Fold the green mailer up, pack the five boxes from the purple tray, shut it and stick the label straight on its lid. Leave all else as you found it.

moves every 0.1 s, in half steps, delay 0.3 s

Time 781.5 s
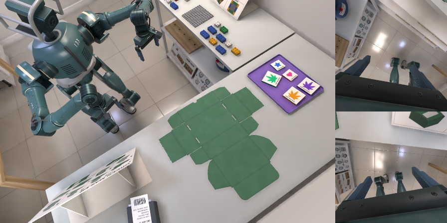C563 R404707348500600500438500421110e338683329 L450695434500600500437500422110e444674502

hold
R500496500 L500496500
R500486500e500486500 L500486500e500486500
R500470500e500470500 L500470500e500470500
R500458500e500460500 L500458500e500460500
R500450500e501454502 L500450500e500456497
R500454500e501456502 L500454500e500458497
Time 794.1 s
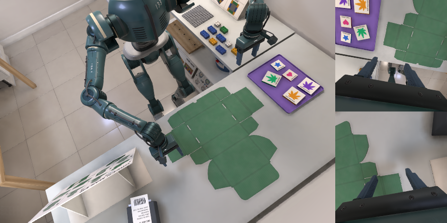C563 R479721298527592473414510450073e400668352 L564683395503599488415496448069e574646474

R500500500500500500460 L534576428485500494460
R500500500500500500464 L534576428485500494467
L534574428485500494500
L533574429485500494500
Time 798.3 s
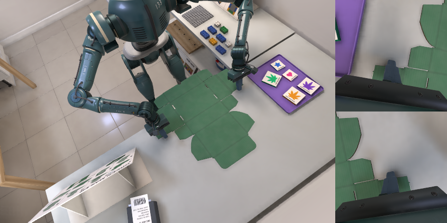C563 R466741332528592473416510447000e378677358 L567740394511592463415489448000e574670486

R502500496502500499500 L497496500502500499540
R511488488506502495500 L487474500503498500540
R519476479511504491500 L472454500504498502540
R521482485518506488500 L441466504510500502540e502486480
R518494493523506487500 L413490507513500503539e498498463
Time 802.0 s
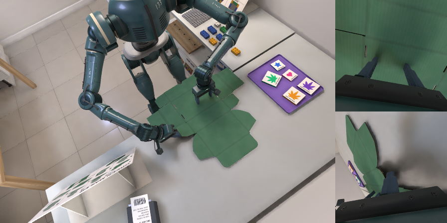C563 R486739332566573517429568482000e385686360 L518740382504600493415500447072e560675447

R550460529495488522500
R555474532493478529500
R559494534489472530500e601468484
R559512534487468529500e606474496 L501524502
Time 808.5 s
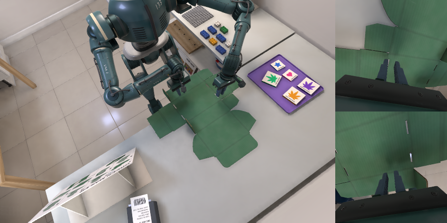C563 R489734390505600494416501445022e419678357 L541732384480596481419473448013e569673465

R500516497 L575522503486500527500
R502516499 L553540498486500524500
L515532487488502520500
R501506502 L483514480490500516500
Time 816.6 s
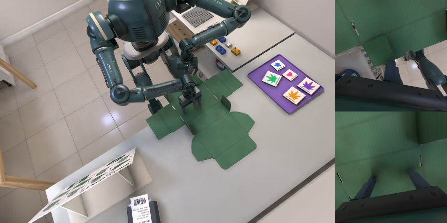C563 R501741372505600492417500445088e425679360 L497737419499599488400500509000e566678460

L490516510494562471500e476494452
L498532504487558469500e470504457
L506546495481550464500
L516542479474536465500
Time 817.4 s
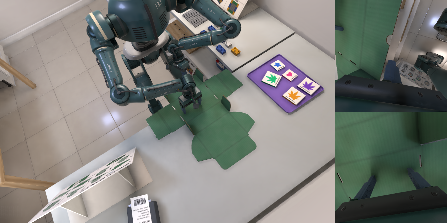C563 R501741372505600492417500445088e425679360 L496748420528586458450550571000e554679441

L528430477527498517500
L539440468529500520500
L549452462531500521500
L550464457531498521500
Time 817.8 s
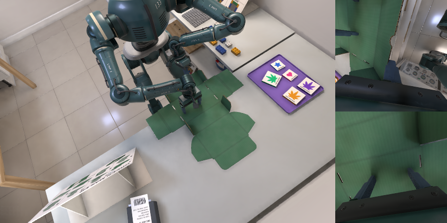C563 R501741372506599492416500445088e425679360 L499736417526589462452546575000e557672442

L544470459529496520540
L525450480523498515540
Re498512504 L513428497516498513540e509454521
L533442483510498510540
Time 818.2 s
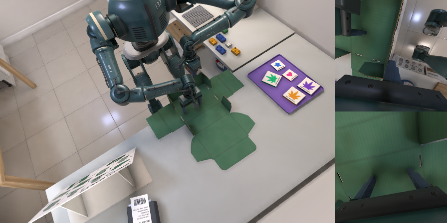C563 R502741371506599491416500446088e426679360 L508726410511598484447520583000e567657452

L561472460509498508540
L573490448511500507540
L577496442509500505540
L570502434509500505540
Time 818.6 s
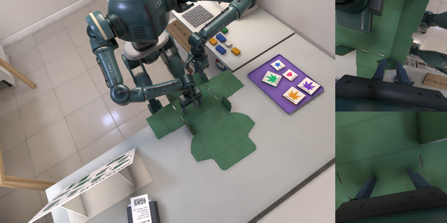C563 R502741371506599491416500446088e426679360 L515715406503600496446505584034e569649457

L564506427512500508540
L560508425512500508540
L559506423512498508536e469502443
L557506425514498507500
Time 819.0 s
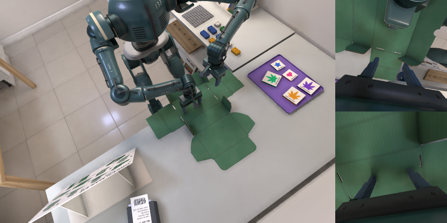C563 R502741371506599491416500446088e426679360 L530714393498600504446495584070e569650457

L554506427512500505500
L534508454
L513504481501500502500
hold
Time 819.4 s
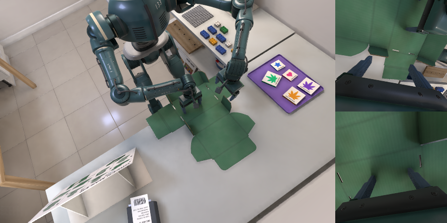C563 R502741371506599491416500446088e426679360 L543714376491599514446483582106e562652444

hold
L502502499
hold
hold
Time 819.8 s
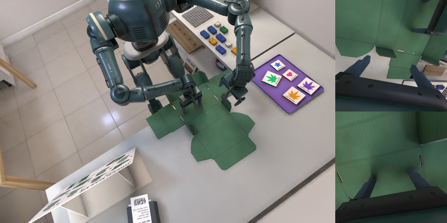C563 R502741371506599491416500446088e426679360 L545715372489598516447480582110e557654438

hold
hold
L500504497
L502504496
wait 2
L499540496500502500500
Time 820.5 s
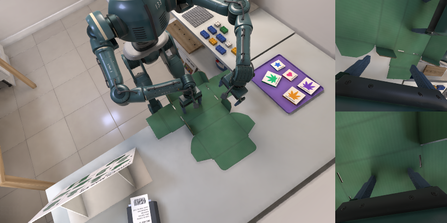C563 R502741371506599491416500446088e426679360 L545715372489598516446481582110e557654438

L495572497
L491562508502502499500
L485528520500502500500
L480494532e523486525
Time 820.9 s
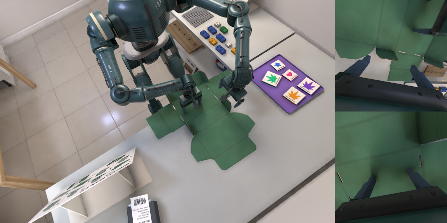C563 R502741371506599491416500446088e426679360 L545721372489598516447481583110e557655438

L473468540
L467470551
L463478556
L460490561
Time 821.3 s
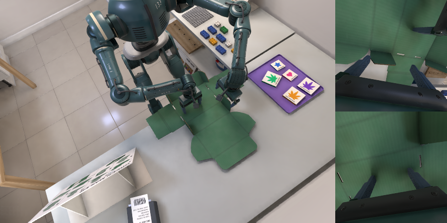C563 R502741372506599492416500445088e425679360 L542723376491598514447483583110e559657441

L458504566
L459518567
L464528560e513504525
L478528539e505504509
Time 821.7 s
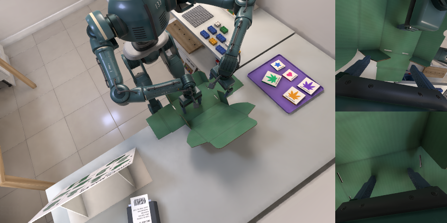C563 R502741372506599492417500445088e426679360 L534717388492599513447485584110e565653449

Re498506501 Le500510500
L499520506
hold
hold
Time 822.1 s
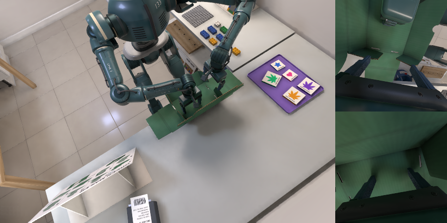C563 R502741372506599491417500445088e426679360 L528718397492599512447486584109e568652456

hold
L493524516505500503500
L486528527503498500500
L491526520503498500500
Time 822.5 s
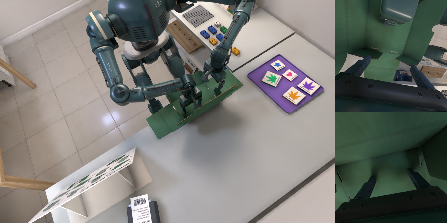C563 R502741372506599491417500445088e426678360 L528718397492599512447485584109e568653456

L501518507504498502487
L507516496
L511516491505500503473
L513518487505500503500
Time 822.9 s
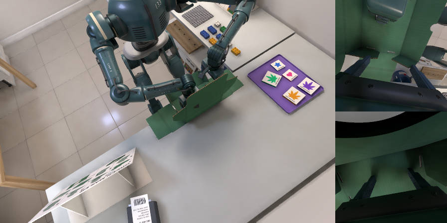C563 R502741372506599491417500445088e426678360 L526720401493599511446487583110e569653458

L511518485503500500477
L511518485500500497500
L511518488496502495481
L513518487489502493500
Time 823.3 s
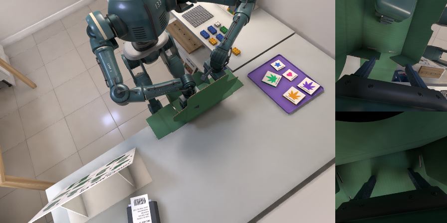C563 R502741372506599491417500445088e426678360 L528720399490599514446483583078e569654457

L510518487485500491482
L510520487479500487500
L508522491476502483491
L505520496484500487500
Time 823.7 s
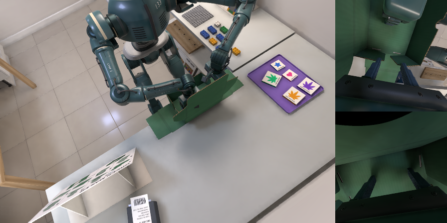C563 R502741372506599491417500445088e426678360 L530722396494599508447490584050e569654456

L503518500
hold
hold
hold
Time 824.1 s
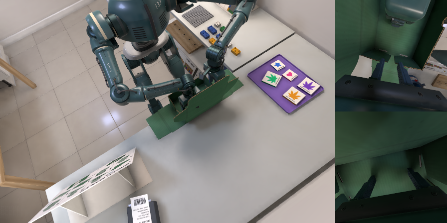C563 R502741372506599491417500445088e426678360 L531723394504600494446508584035e570654459

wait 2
R492488506503502503460 L501520502
R492446509503502503460
R497410505500500500460 L501520504
R492406506500500497460
R476426502504502492460 L501522504
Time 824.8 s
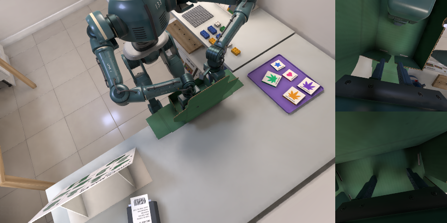C563 R500739373504600492416499445077e425678359 L531723394504600494446508584034e570654459

R453450497507500489460e434480476
R431474492510500484460e398494477 Le499500496
R419490489512500477463
R413500491512500474500
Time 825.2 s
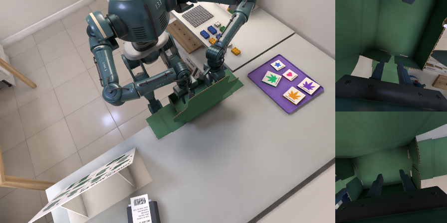C563 R496720374509599494416504446041e422671356 L531723394504600493446508584034e570654459

R414504496512502474500
R414512503512502474500
R415520510514500473500
R416524512513502471500
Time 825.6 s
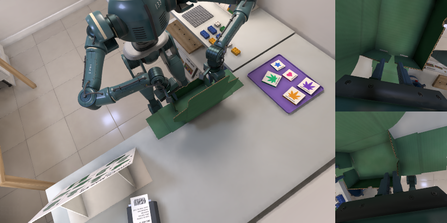C563 R478718372527596502419523447005e395672353 L531723394504600493446508584034e570653459

R422524512511502473500
R452516508507502484500
hold
R500502497
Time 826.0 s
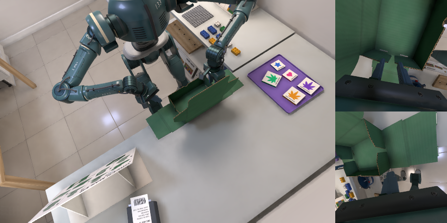C563 R459722375547588510425545451000e362671363 L531723394504600493446508584034e570653459

hold
hold
hold
hold
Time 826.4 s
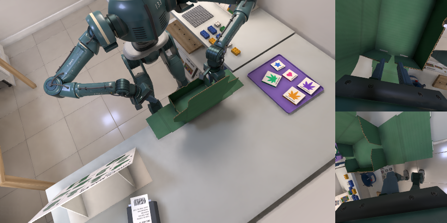C563 R455723375551585512427550453000e352669369 L531723394504600493446508584034e570653459

hold
R503504497
hold
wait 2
R474528488501504486500
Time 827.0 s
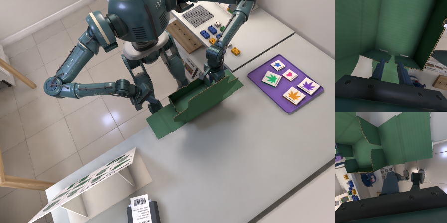C563 R455723375551585512427550453000e352669369 L531723394504600493446508584034e570653459

R447552476504510471500
R436558472503514469500
R443552474501512470500
R454562476499510477500
R466578474500508487500
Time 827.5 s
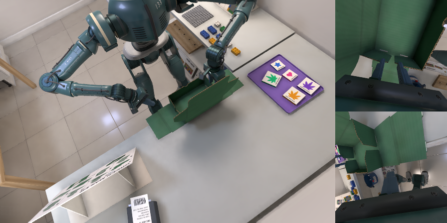C563 R449729373560579511432558456000e344665376 L531723394504600493446508584034e570653459

R483582473501504494500
R499572467
R517544460
R532508451e528524477
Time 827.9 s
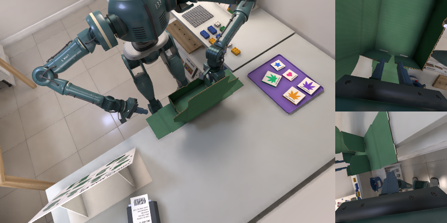C563 R439743368574567506439570462000e339663381 L531723394504600493446508584034e570653459

R536472465e519500479
R533446493500500500500e504480489
R527432511501496502500
R523426512505494503540
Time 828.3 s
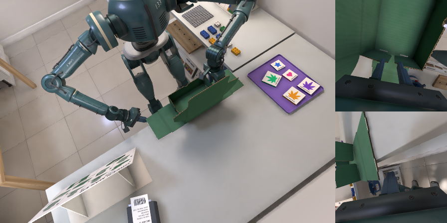C563 R442752359574567506440571463000e344671377 L531723394504600493446508584034e570653459

R525428508509490505540
R528430503512486508540
R537438498511484514540
R546446490508484522540
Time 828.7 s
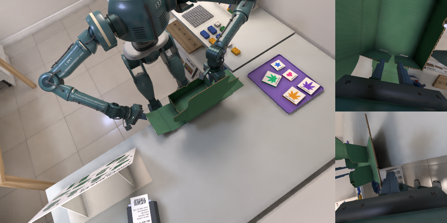C563 R448738359573568509440570462004e344666376 L531723394504600493446508584034e570653459

R555456488501484530540
R562466490497488534540e589500438
R568474498494494531540e591496444
R573482510491498523540
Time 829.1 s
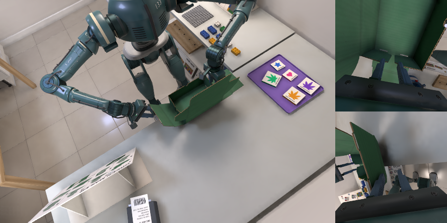C563 R455724359563574522436566460040e351667370 L531723394504600493446508584034e570653459

R570492515487502519540
R561498515481504518534
R552508509471506518500
R544518503458508519500
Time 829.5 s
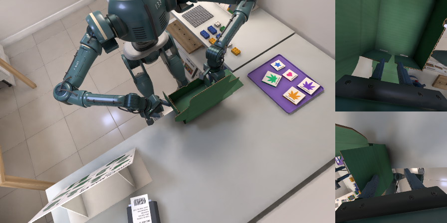C563 R469718359544587521426549453076e371667358 L531723394504600493446508584034e570653459

R535526495451508517500
R527530488450506515475 L501520504
R520528489458504511500 L501518504
R512526490468502508460e544502500
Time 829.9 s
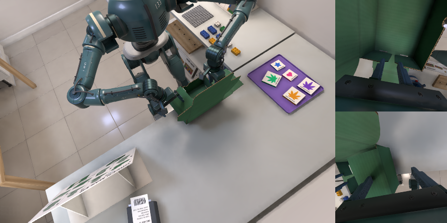C563 R480719361531595499418526448109e388665353 L531723394504600493446508584034e570653459

R505524491481502505460e523500499
R502520493491502502468 L501518504
R499526493
R499536496498500501471
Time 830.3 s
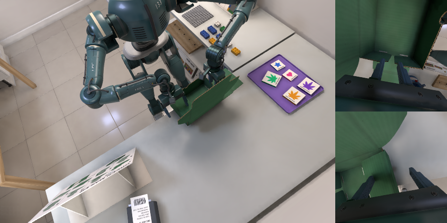C563 R485724359523592468416502446092e401665352 L531723394504600493446508584035e570653459

R499538496
R500536497
R499536498
R500534500501500502460
